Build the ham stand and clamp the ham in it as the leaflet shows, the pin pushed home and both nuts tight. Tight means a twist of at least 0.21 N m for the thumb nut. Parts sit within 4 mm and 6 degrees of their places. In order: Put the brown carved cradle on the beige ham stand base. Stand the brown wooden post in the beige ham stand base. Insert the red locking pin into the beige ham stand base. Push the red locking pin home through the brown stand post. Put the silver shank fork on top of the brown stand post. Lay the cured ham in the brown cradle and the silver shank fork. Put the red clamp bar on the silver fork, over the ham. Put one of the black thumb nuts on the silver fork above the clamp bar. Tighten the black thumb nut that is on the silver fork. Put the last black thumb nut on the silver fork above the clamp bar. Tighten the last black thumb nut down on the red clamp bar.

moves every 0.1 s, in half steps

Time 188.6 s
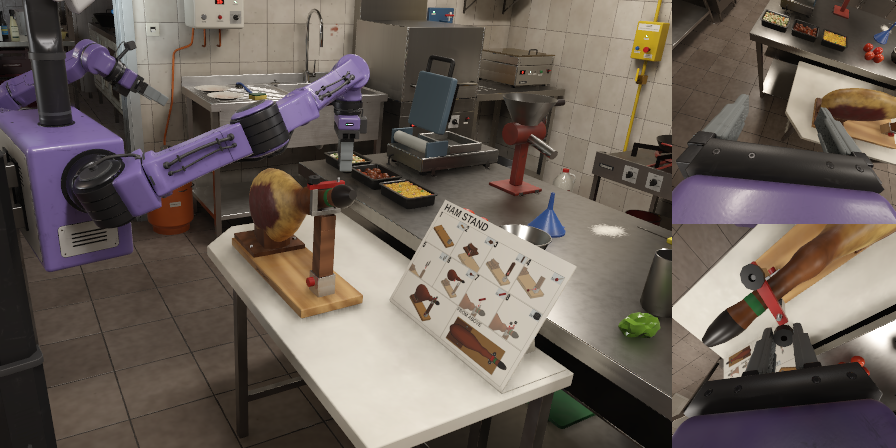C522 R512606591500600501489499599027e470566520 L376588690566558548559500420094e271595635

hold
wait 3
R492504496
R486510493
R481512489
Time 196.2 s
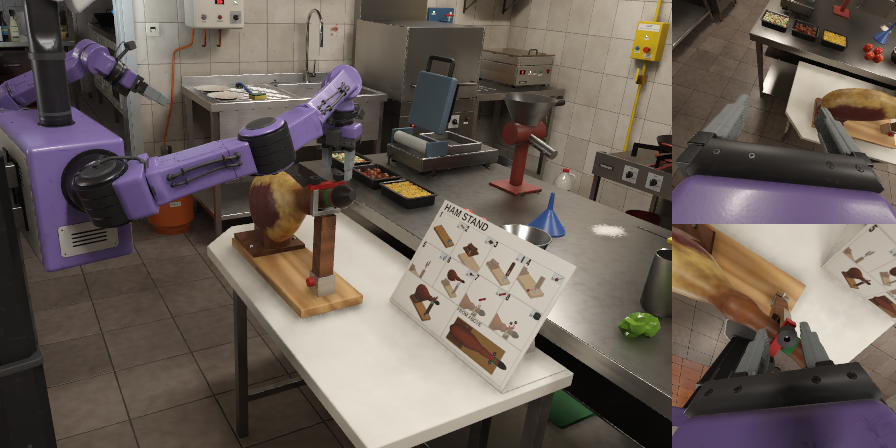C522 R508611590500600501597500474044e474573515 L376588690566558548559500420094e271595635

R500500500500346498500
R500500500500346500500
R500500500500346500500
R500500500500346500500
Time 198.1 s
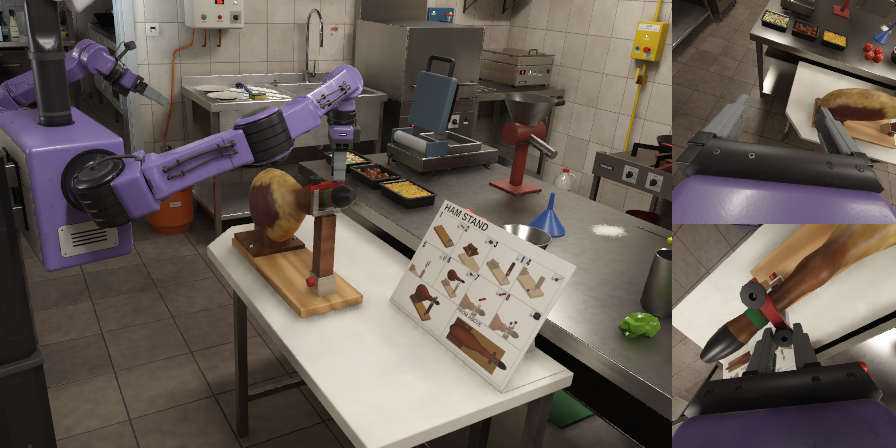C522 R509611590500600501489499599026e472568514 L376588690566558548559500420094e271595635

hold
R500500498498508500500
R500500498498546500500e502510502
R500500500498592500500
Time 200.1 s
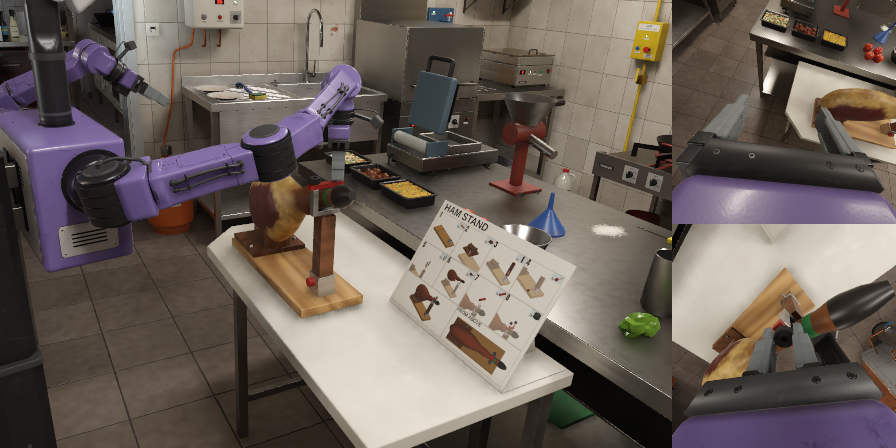C522 R508611590501600500486500401026e474576516 L376588690566558548559500420094e271595635

R496502504502654502500e504526506
R496502504504652502500
R496502504504652502500
R498502504502652502500
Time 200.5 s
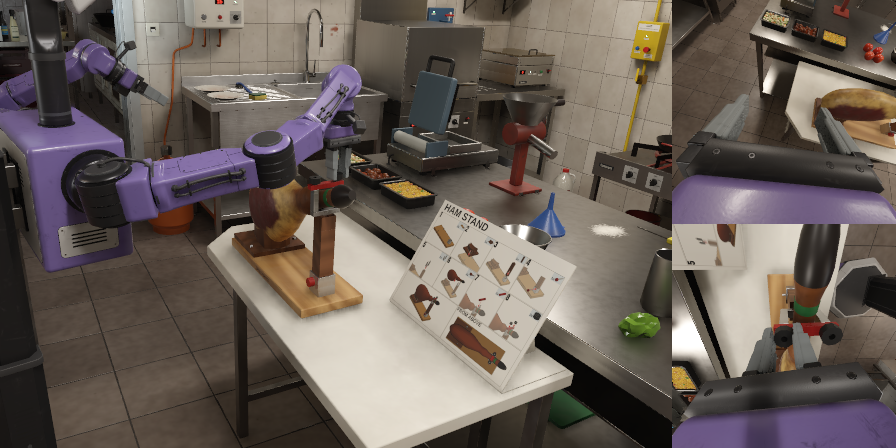C522 R508611590500600500417500444026e475580517 L376588689566558548559500420094e271595635

R498502504502654502500
R498502504502654502500
R498500502502654502500
R498500502502646502500
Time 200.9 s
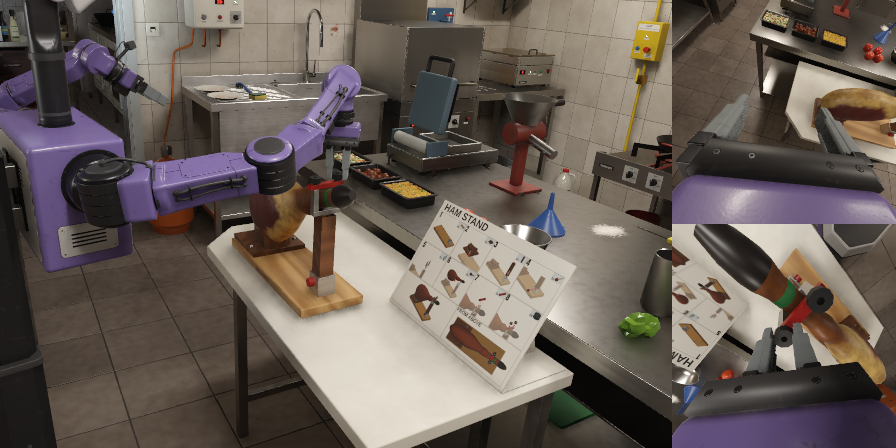C522 R508611591501600500403501524026e475583518 L376588690566558548559500420094e271595635

R498500502502606502500
R498500502502562502500
hold
hold
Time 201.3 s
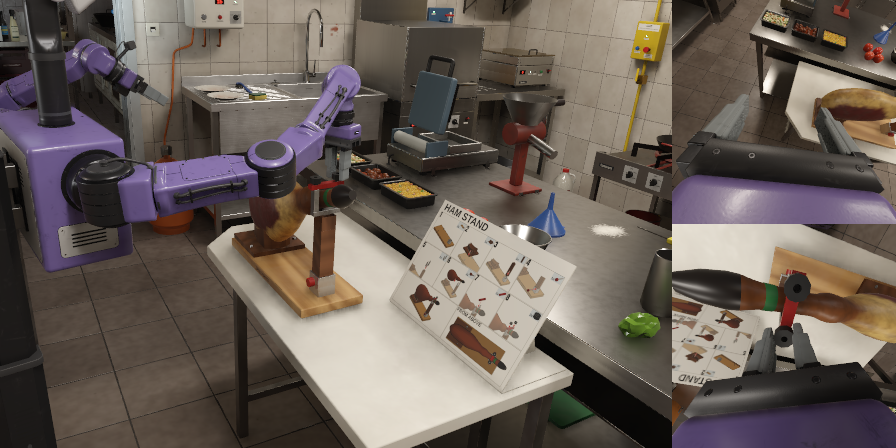C522 R508611591501600501418500558026e475585518 L376588690566558548559500420094e271595635

R498500502500502502500
hold
hold
hold
R498500502500498502518
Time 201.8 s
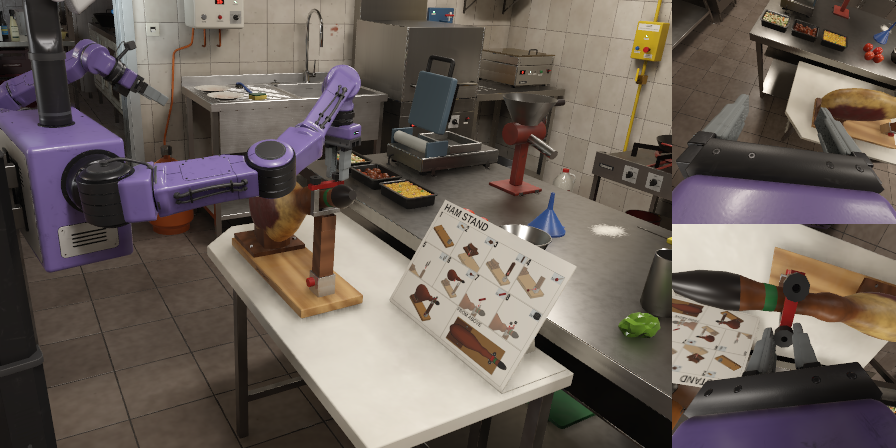C522 R508611591501600501419500558027e475585518 L376588690566558548559500420094e271595635

hold
hold
hold
R500500498500476500500
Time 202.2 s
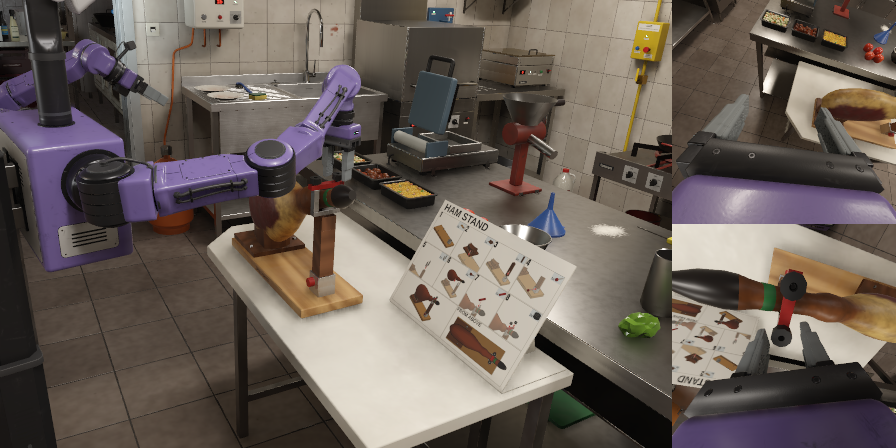C522 R508611591500600500418500557044e475585519 L376588690566558548559500420094e271595635

R500500498500432500500
R500500498500388498500
R500500498500362500500
R500500498500352498500e501486490
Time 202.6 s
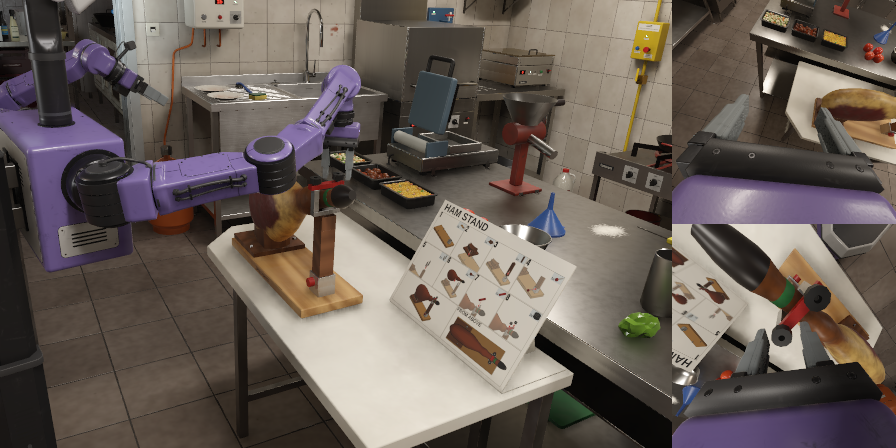C522 R508612591500600500401500514044e475583518 L376588690566558548559500420094e271595635

R502500498500348500500
R500500498500346500500
R502498500500346500500
R500498500500346498500
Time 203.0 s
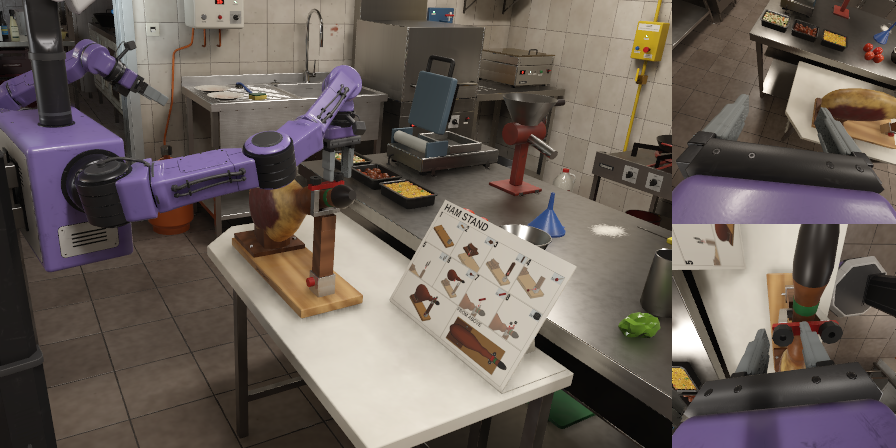C522 R508612591500600500423500436044e475580517 L376588690566558548559500420094e271595635

R500498500500348498500
R500500498500348498500
R500500498500348500500
R500500498500346500500
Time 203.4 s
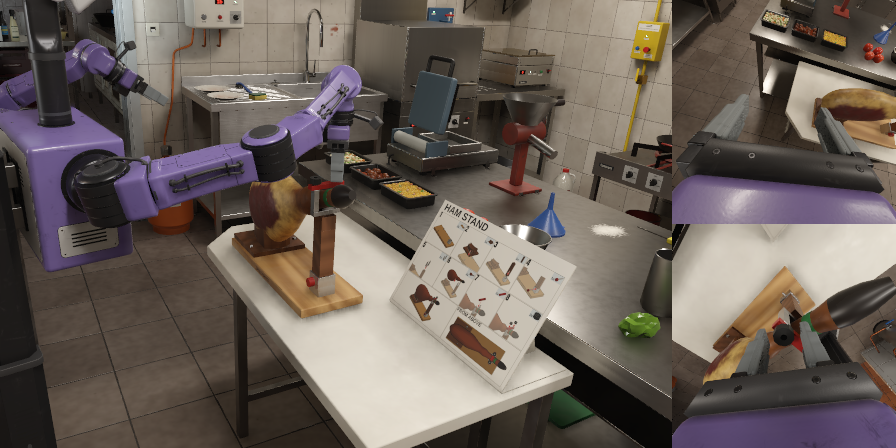C522 R508612590500600500506500400044e475577516 L376588690566558548559500420094e271595635

R500500500500346500500
R500500500500346498500e498490496
R500498500500348498500
R500500500500348498500
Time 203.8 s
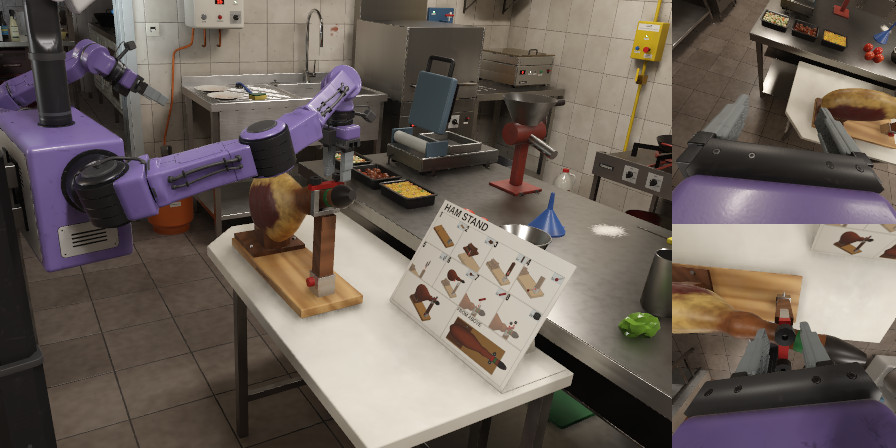C522 R508611590501600500578500437044e474574515 L376588690566558548559500420094e271595635

R500500500500346500500
R500500500500346500500
R500498500500346500500
R500500500500348500500
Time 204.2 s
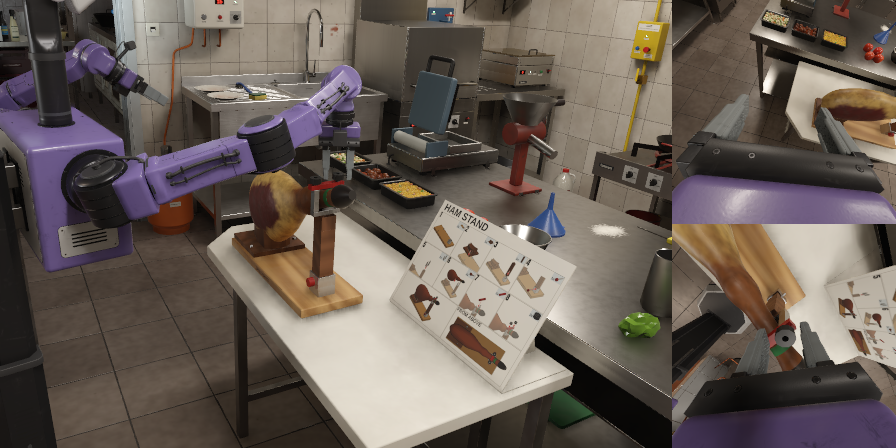C522 R508612590500600500599500516044e473572515 L376588690566558548559500420094e271595635

R500498500500346500500
R500500500500346500500
R500500500500346498500
R500500500500348498500e498494498
